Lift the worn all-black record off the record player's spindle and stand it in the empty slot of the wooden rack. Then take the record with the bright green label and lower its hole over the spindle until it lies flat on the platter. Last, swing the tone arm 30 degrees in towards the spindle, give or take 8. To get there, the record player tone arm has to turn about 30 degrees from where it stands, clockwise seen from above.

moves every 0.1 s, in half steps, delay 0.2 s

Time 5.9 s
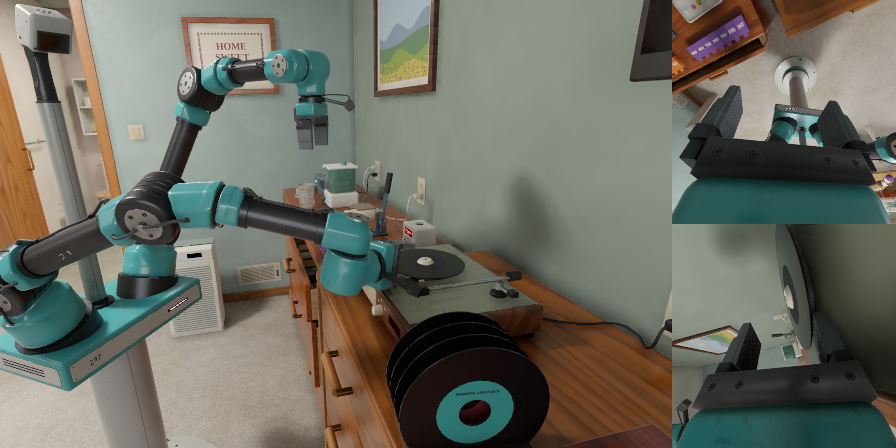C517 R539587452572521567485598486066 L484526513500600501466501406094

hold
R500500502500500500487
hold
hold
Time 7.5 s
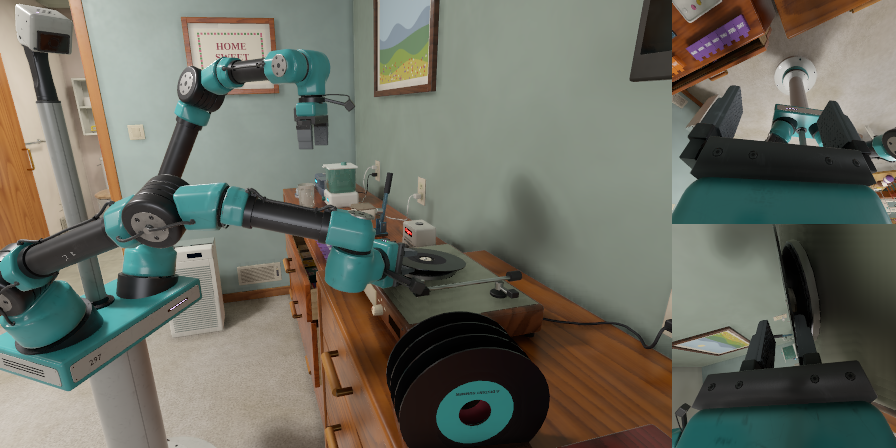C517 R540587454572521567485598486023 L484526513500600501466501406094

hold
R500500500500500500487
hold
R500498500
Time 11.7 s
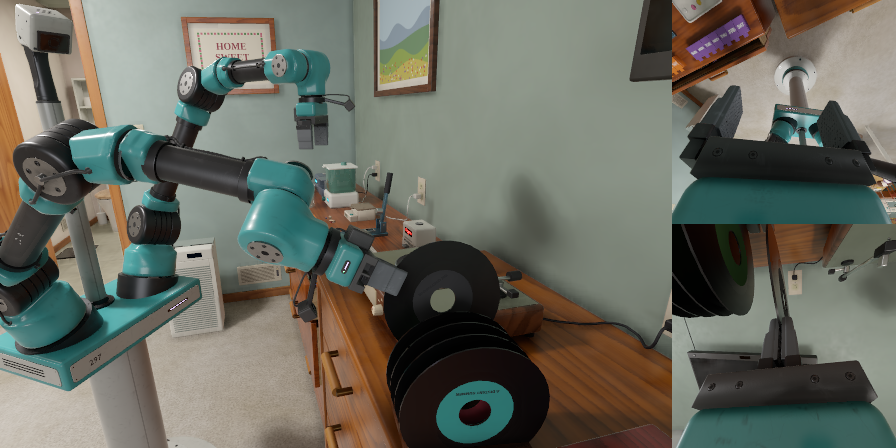C517 R522564376587548506489508599001 L484526513500600501466501406094

hold
R500500500500500500500
hold
R500500500
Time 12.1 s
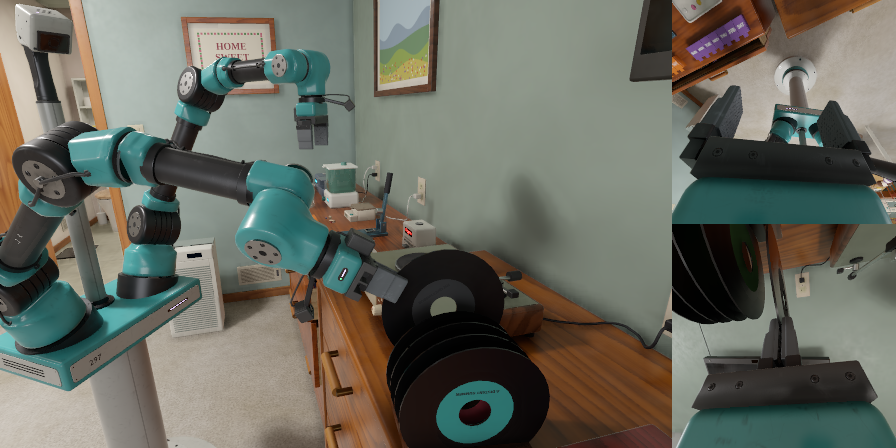C517 R522565374587550505492504600001 L484526513500600501466501406094

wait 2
R499510490
R500520482
R500524482
R499520488500502500500
R499512492
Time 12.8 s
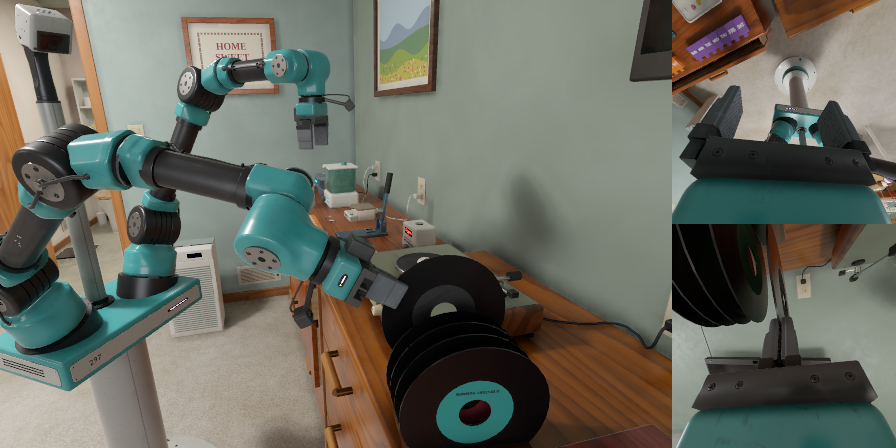C517 R522568371587550505492504600001 L484526513500600501466501406094

hold
R500500500
hold
hold
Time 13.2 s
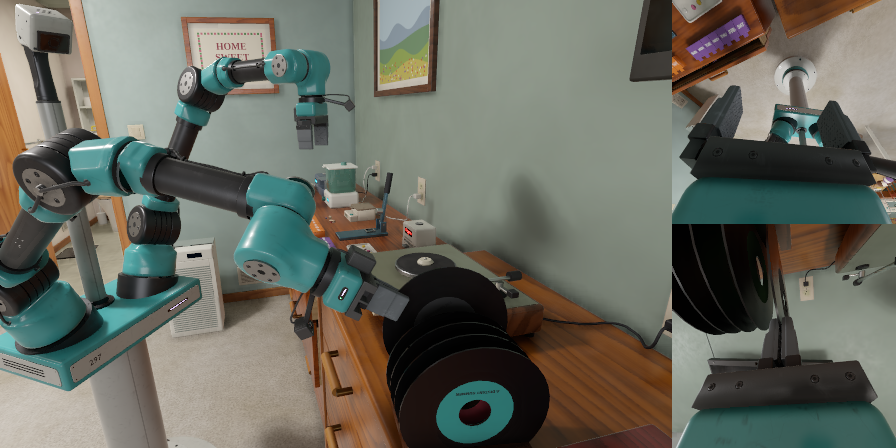C517 R522570370587550504493504600001 L484526513500600501466501406094

R500504500
R500508500
R500512500
R500510500
R500510500
R500510500
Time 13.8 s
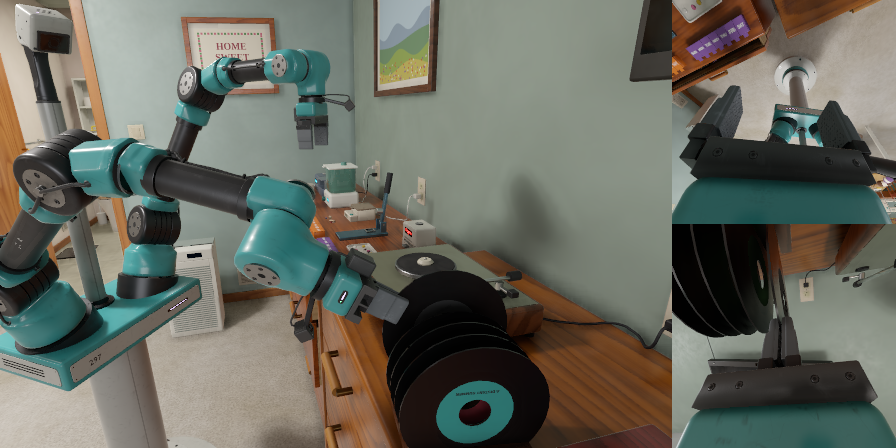C517 R522572370587550504493504600001 L484526513500600501466501406094

R500510500
R500510500
R500510500
R500510500
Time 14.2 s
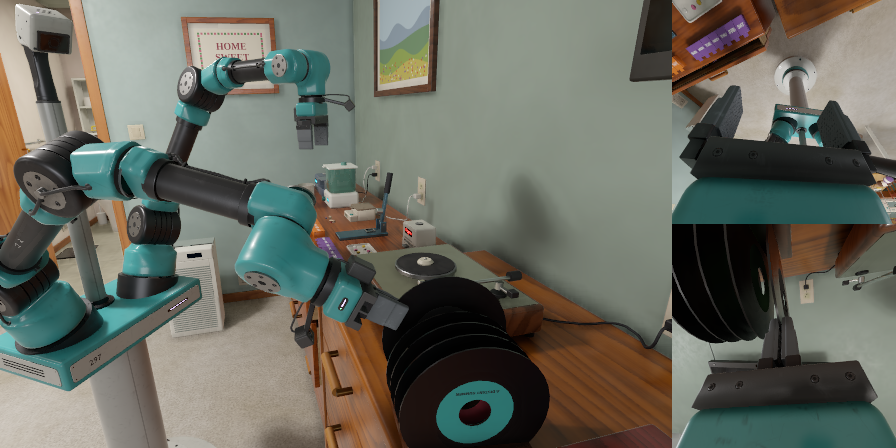C517 R522574370587550504493504600001 L484526513500600501466501406094

R500510500
R500512500
R500512500
R500510500
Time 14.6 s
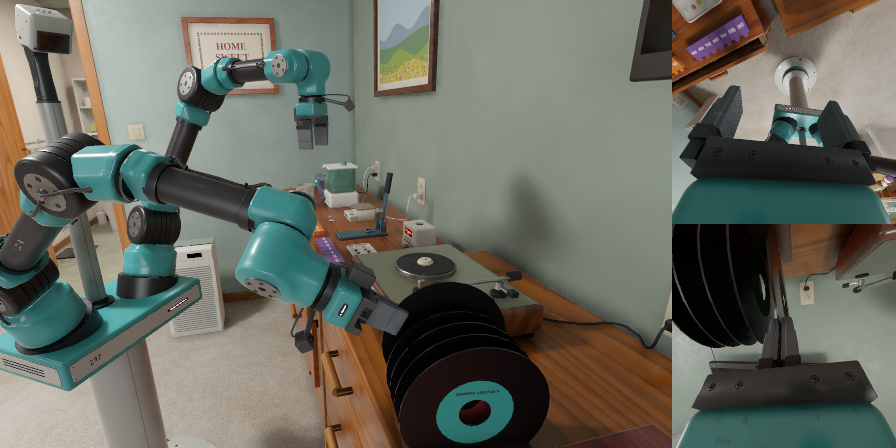C517 R522576370587550504493504600001 L484526513500600501466501406094

R500510500
R500510500
R500510500
R500510500
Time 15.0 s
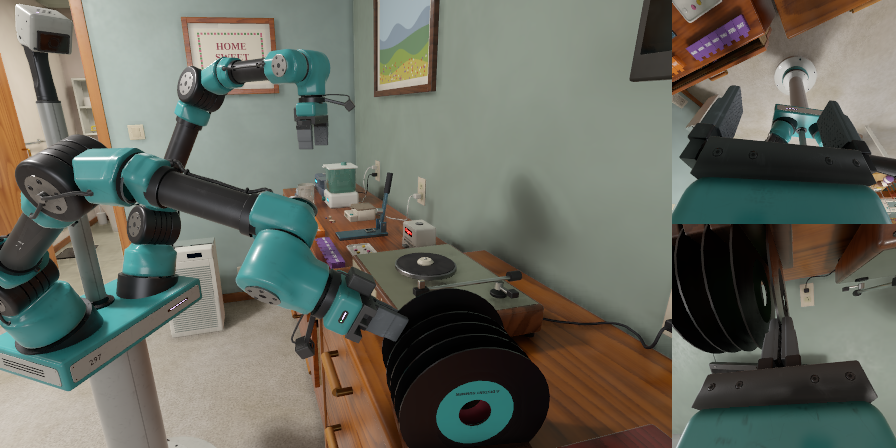C517 R522579370587550504493504600001 L484526513500600501466501406094

R500510500
R500510500
R500510500
R500510500
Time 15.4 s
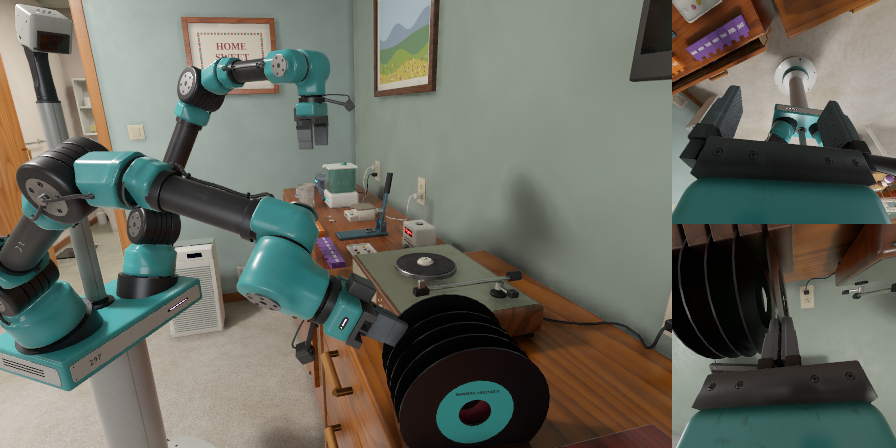C517 R522581370587550504493504600001 L484526513500600501466501406094

R500500500
hold
hold
hold
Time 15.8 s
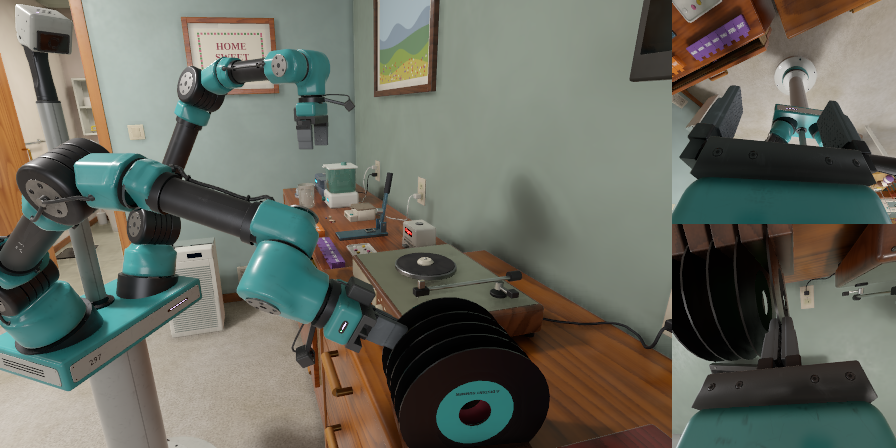C517 R522582370587549504493505600001 L484526513500600501466501406094

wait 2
R500500500500500500515
hold
R500500502
hold
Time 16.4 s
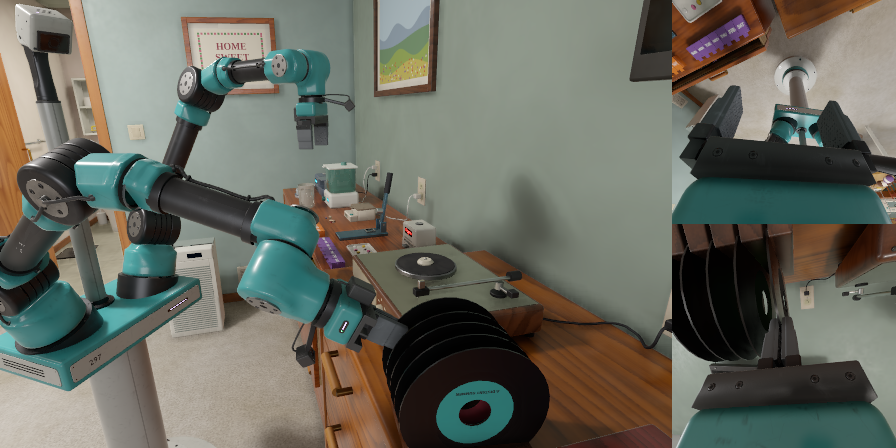C517 R522582370587550504493505600009 L484526513500600501466501406094

hold
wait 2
R492496499
R482490498
R471482495
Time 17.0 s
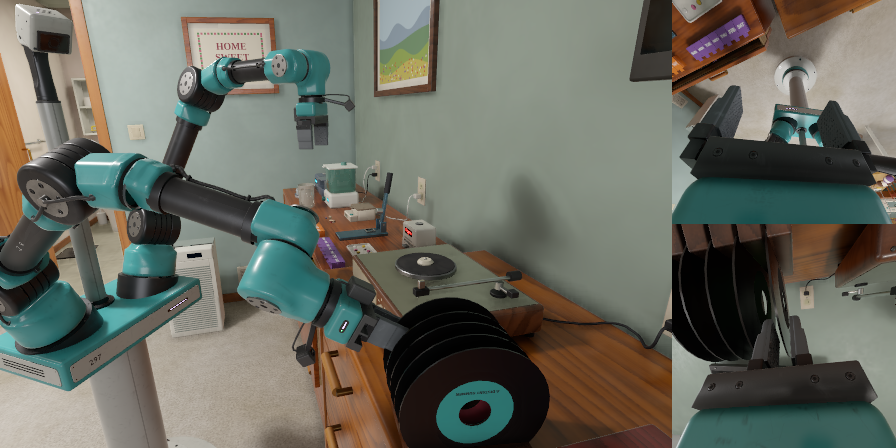C517 R521582370587550504493505600016 L484526513500600501466501406094

R465480491502498502500
R470482479504498502500
R485494463508500501500
R498500462508500501500
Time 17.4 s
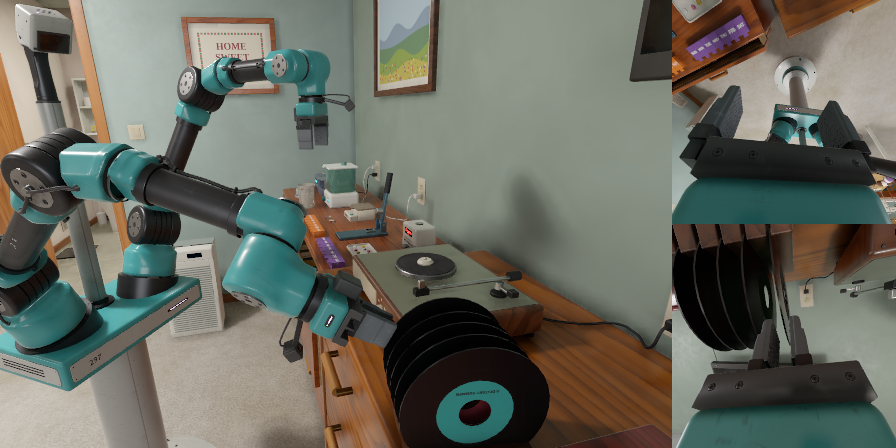C517 R515578369587550505492503600016 L484526513500600501466501406094

R501502470506500499500
R500502482
hold
hold
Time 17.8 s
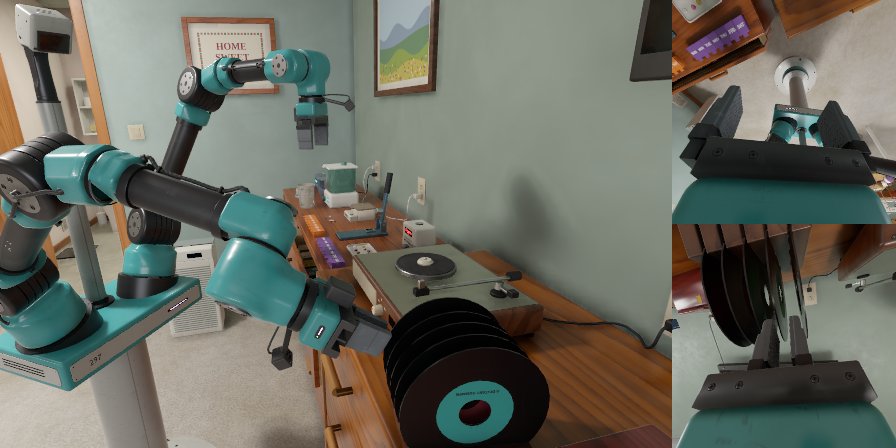C517 R514577361587550507493499600016 L484526513500600501466501406094

hold
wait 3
R510506501
R520512502
R526514504
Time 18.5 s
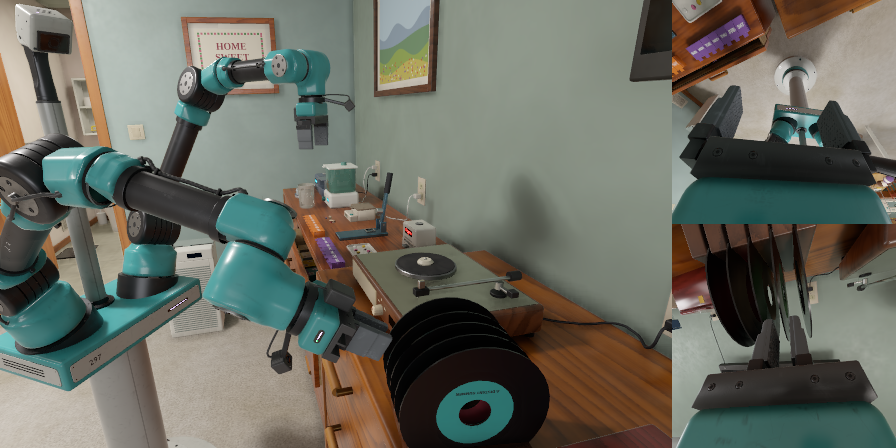C517 R515578361587550507493499600016 L484526513501600501466501406094

R524512504
R522512504
R516508501
R510506501
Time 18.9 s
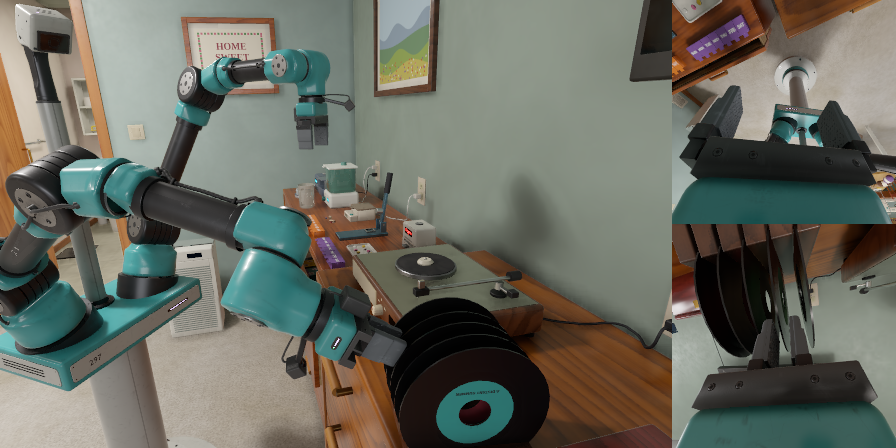C517 R520581362587550507493499600016 L484526513501600501466501406094

hold
hold
R500500500500500500484
hold
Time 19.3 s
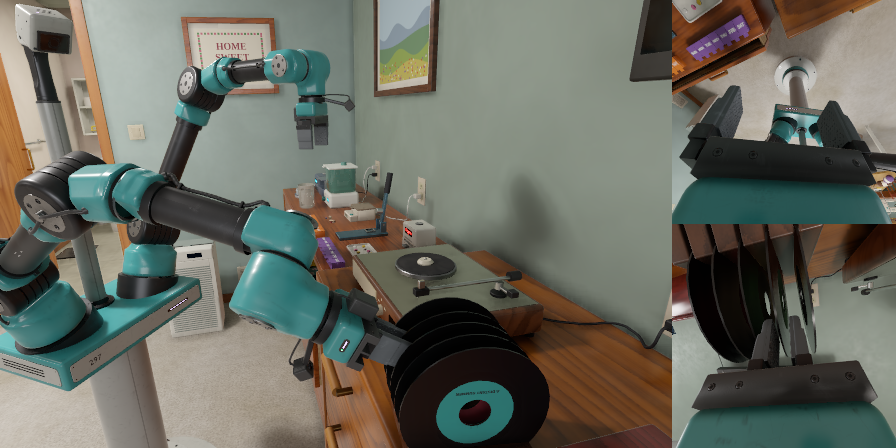C517 R521582362587550507492499600016 L484526513500600501466501406094

hold
hold
hold
hold
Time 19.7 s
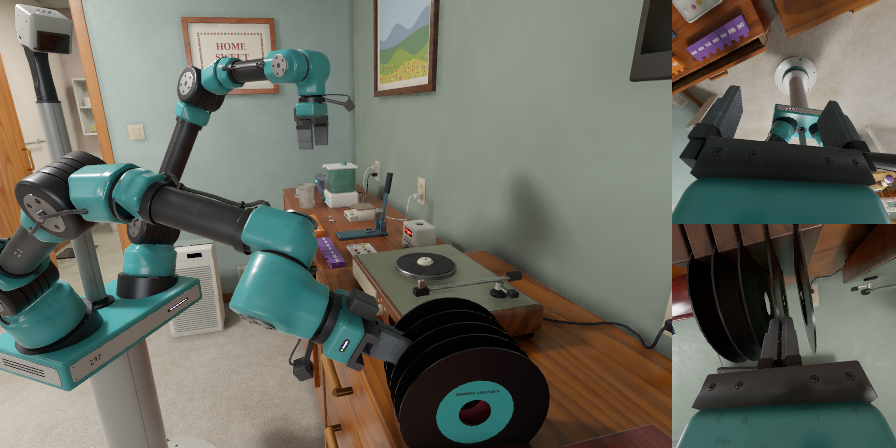C517 R521582362587550507492499600001 L484526513500600501466501406094

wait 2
R500484500
R500466498
R500454500
R498452500
R492446499
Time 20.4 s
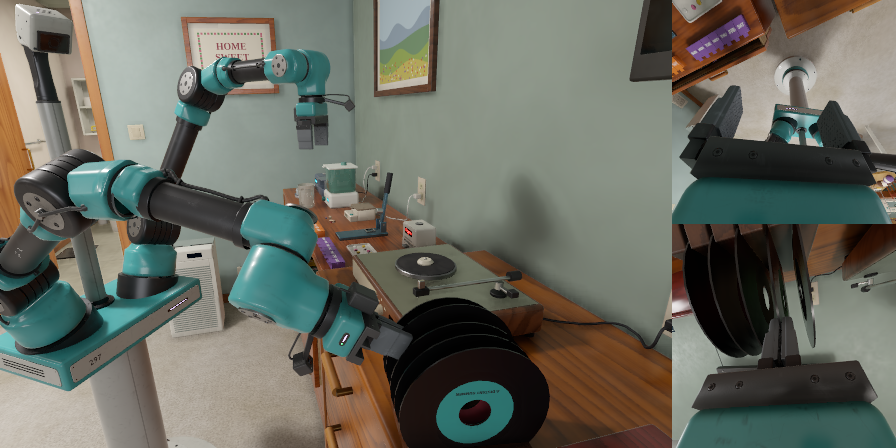C517 R521577362587550507492499600001 L484526513500600501466501406094

R488438497
R490420499
R496404500
R498398500
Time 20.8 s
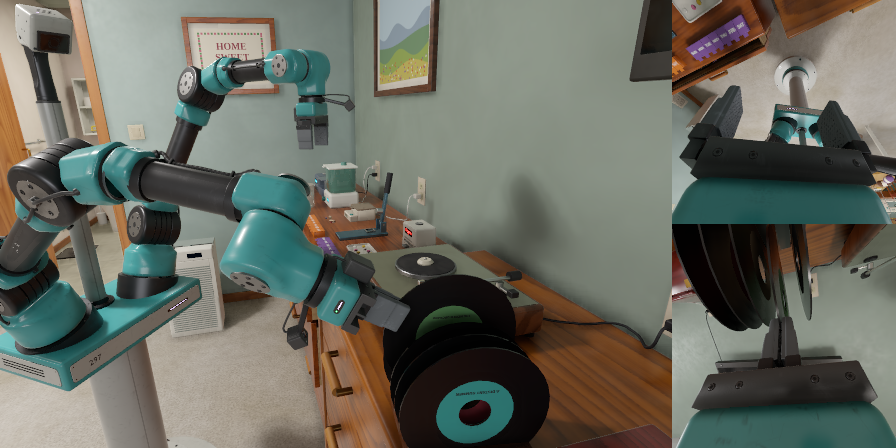C517 R520564361586550507492499600001 L484526513500600501466501406094

R498396500
R497400510496496496500
R498408524489492493500
R498444540483488490500
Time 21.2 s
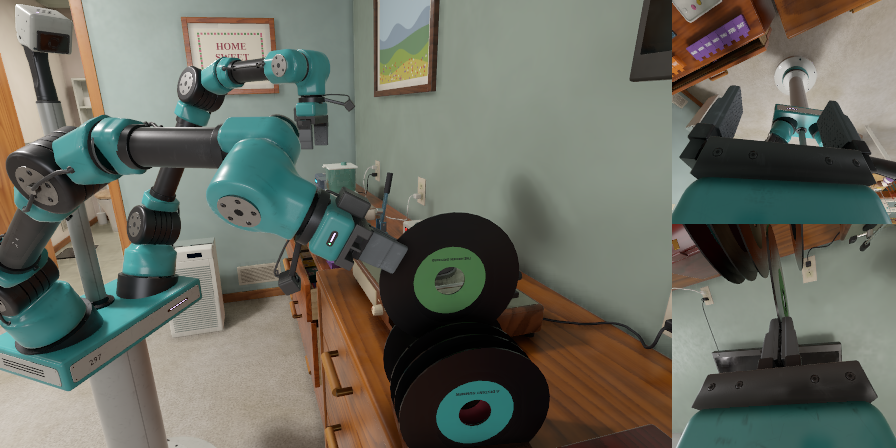C517 R519542362586550507492499600001 L484526513500600501466501406094

R497482556479482486500
R496502561476480484500
R496508563474480484500
R498512562474480484500
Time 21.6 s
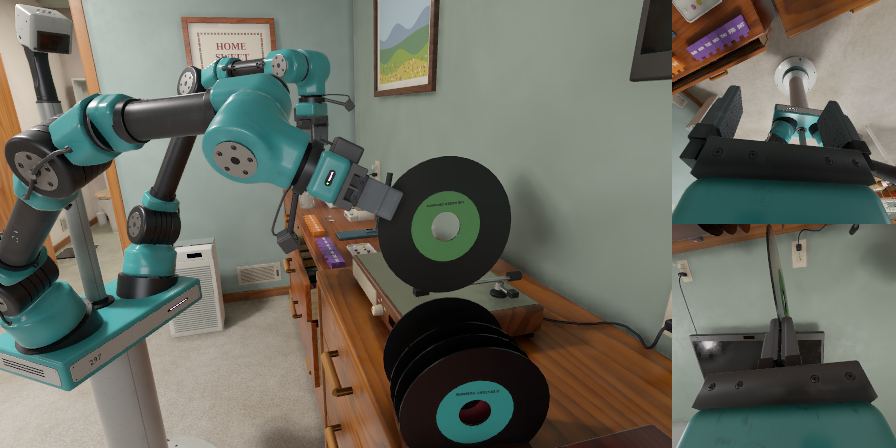C517 R519532371590543511482514597001 L484526513500600501466501406094

R498512560476478484500
R502514560476478484500
R504516562476478482500
R508520560476480484500
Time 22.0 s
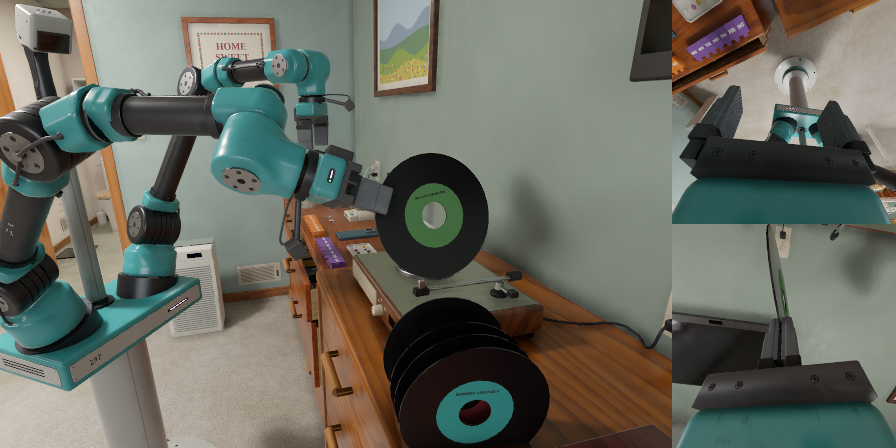C517 R518535385592535517470534589001 L484526513500600501466501406094

R507522558474480484500
R512524561474478484500
R513524559474478484500
R515526559474478484500
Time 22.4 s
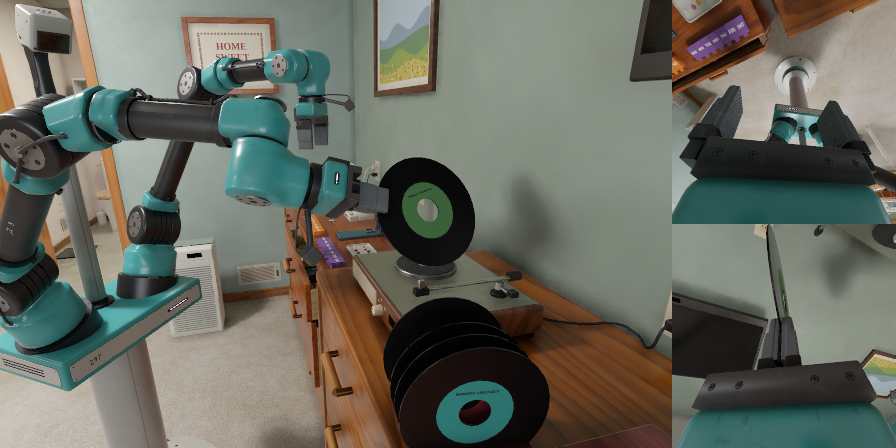C517 R520539398593527526463554576001 L484526513500600501466501406094

R517528557476480484500
R519532556476480484500
R519530556474478484500
R521532556474478484500
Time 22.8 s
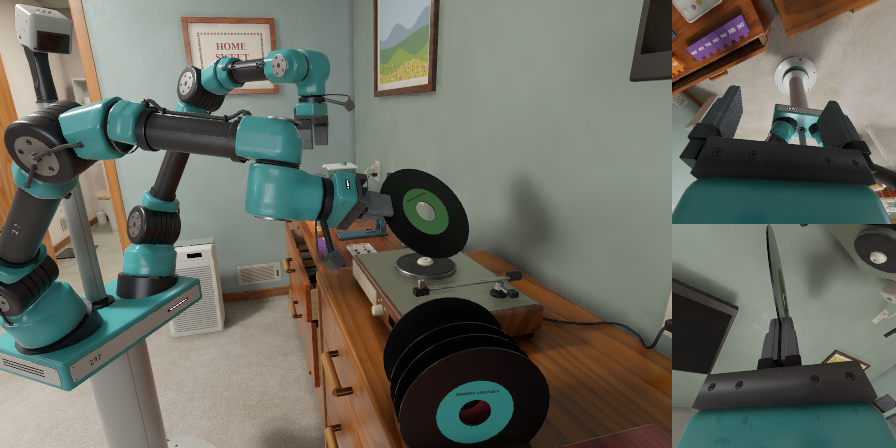C517 R523545411591522535460571558001 L484526513500600501466501406094

R523532558476480482500
R521534558476480482500
R521532556474478484500
R521532556474478484500
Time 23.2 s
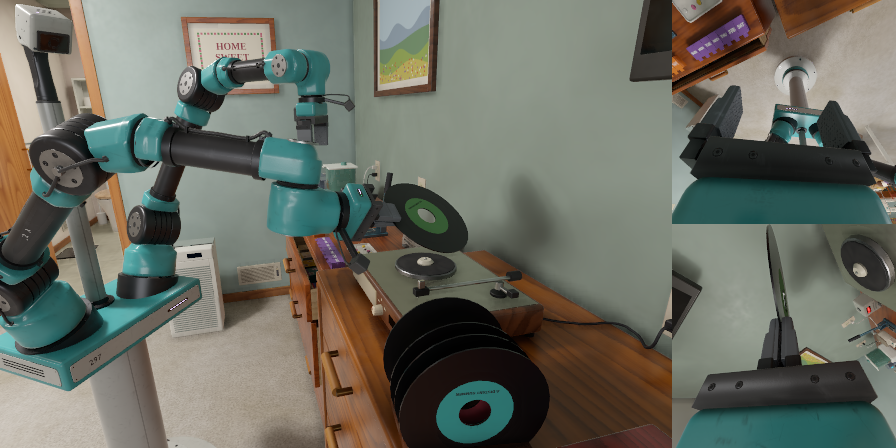C517 R528552424587518545462585538001 L484526513500600501466501406094

R521534556476480484500
R521534558476480484500
R521532556476480484500
R521534556476480484500
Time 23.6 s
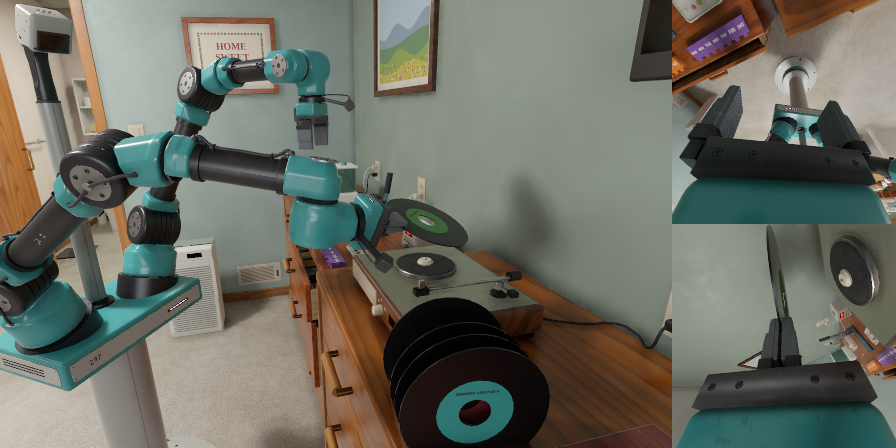C517 R532559436581518555469594515001 L484526513501600501466501406094

R521536554476480484500
R519546550479482486500
R514552541483486488500
R508550525489492493500
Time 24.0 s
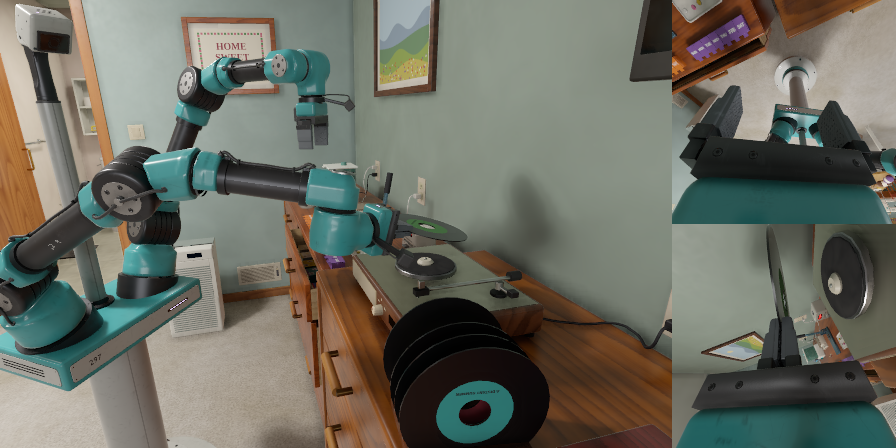C517 R537567448574520564480598494001 L484526513501600501466501406094

R505536508496496496500
R502520500
hold
hold
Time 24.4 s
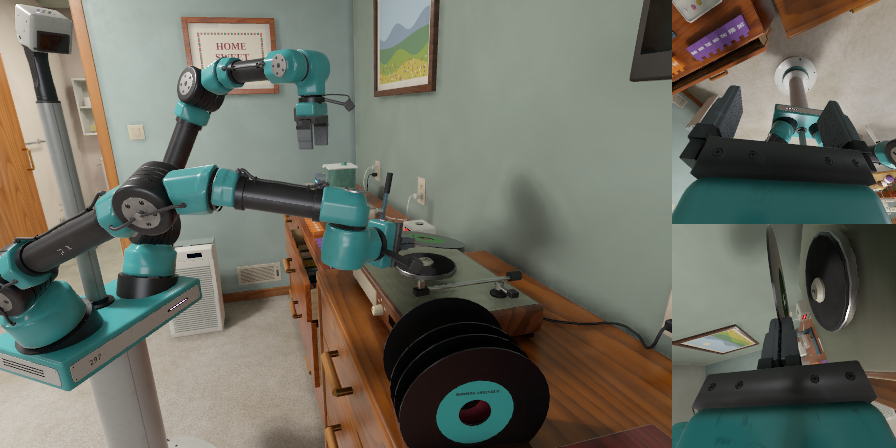C517 R539577453572521567485598486001 L484526513500600501466501406094

hold
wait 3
R502516500
R502534498
R502538498
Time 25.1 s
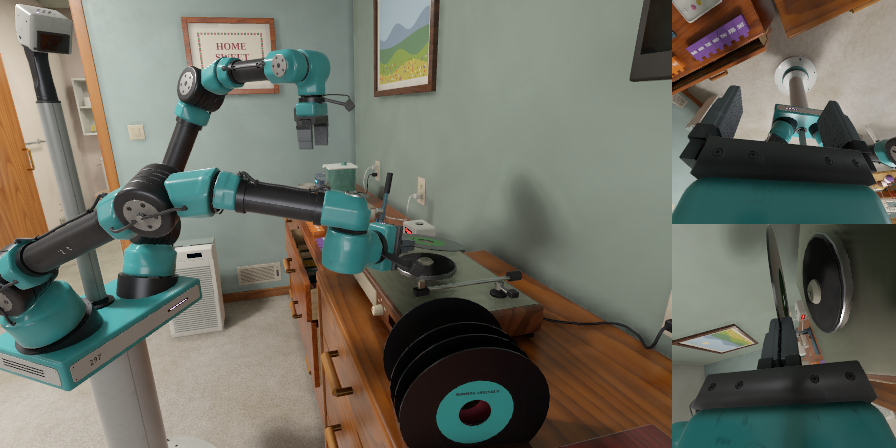C517 R539577453572520567485598486001 L484526513500600501466501406094

R502528500
R502522500
R500520500500500500514
R500512500
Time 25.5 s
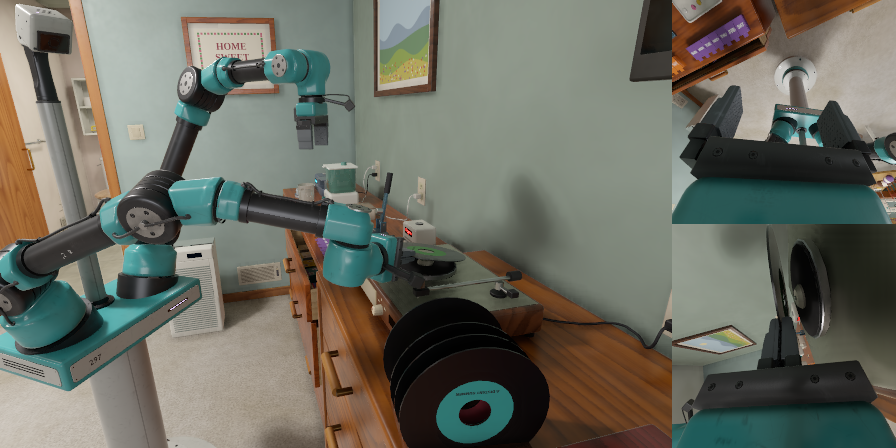C517 R539584452572520567485598486001 L484526513500600501466501406094

R502506500
hold
R500500500500500500513
R500500500
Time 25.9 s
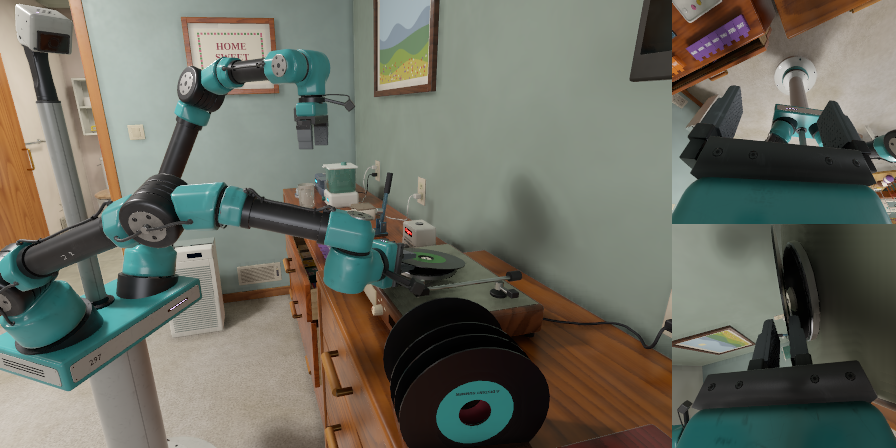C517 R539586452572520567485598486015 L484526513500600501466501406094

hold
hold
R500500500500500500512
hold
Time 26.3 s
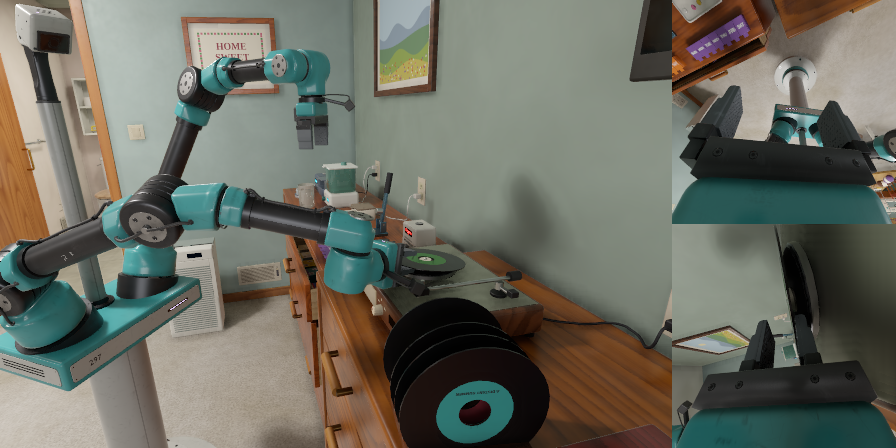C517 R539586452572520567485598486028 L484526513500600501466501406094

hold
R500502502
R502502502500500500513
hold
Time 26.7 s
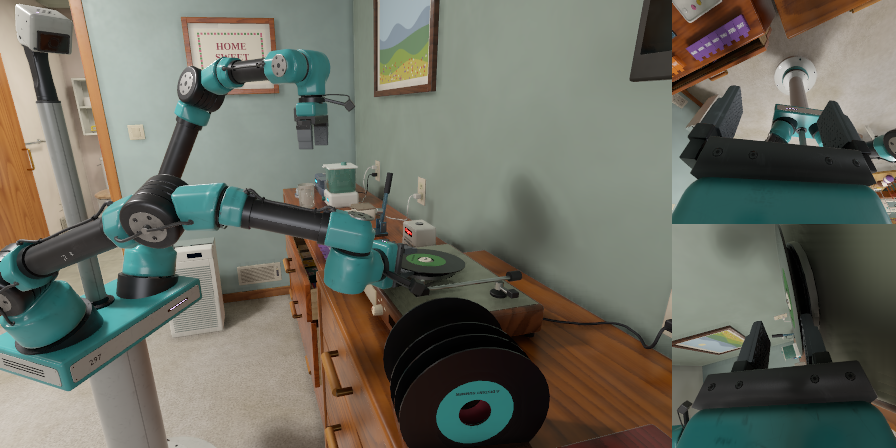C517 R539586452572520567485598486040 L484526513500600501466501406094

hold
hold
R500500500500500500510
hold
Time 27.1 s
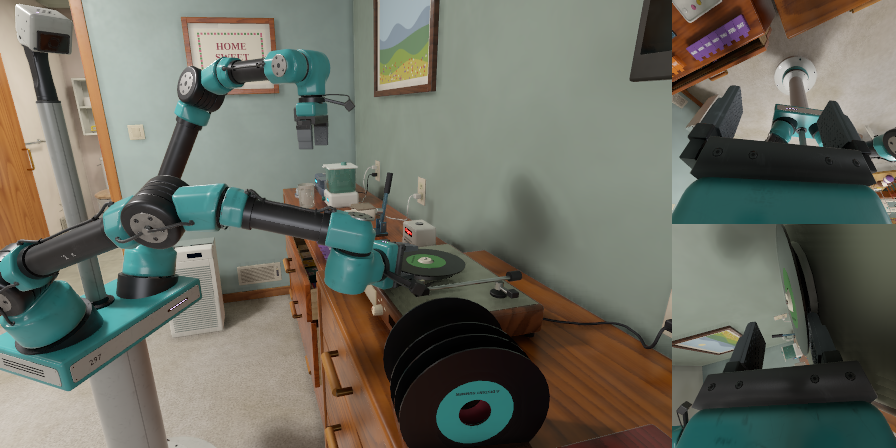C517 R540587453572520567485598486053 L484526513500600501466501406094

hold
hold
R500500500500500500503
hold
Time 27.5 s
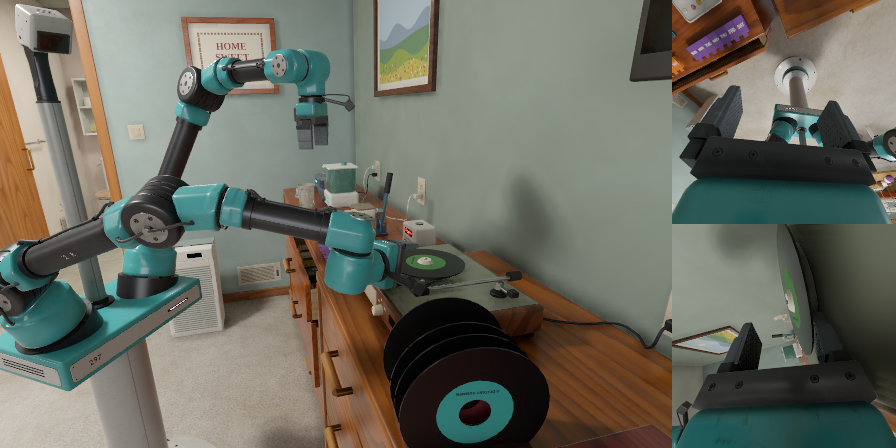C517 R540587453572520567485598486063 L484526513500600501466501406094

hold
hold
R489500489
R476496478
R474478474
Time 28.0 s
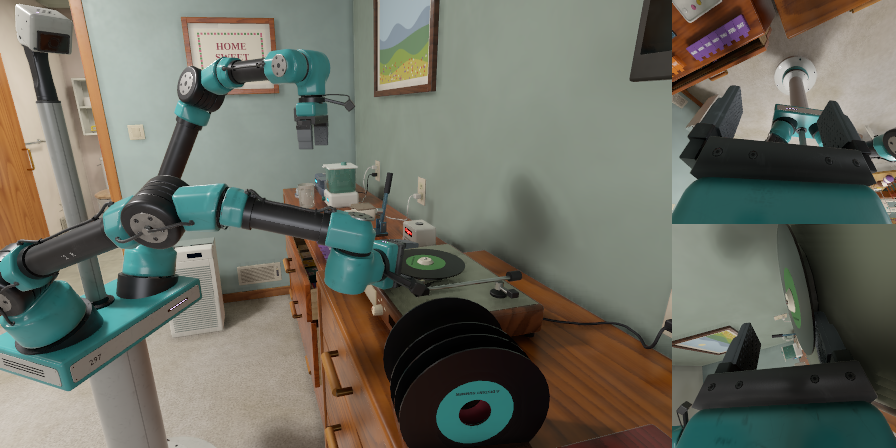C517 R539587452571521567485598486066 L484526513500600501466501406094

R476462478498500500493
R484454477486496499500
R492454475476494498485
R500464478470492497500
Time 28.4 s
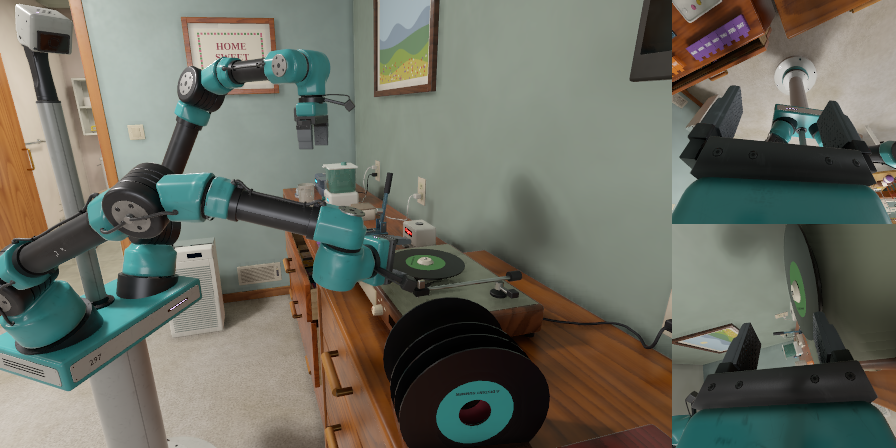C517 R534580446571523566486597482059 L484526513500600501466501406094

R504478478468490497489
R506486477466490497500
R504486478465492495492
R504490480467492495500
